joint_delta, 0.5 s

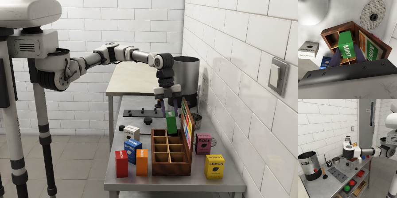R joints -62 97 85 115 81 77 38, 714 -16 139, 15 -21 -97, 99 -1 15, 39. Torso joints 589. Base. Camera 590 -1136 607, 3 94 -34, 100 -2 2

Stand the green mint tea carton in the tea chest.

R504477539502538474499497
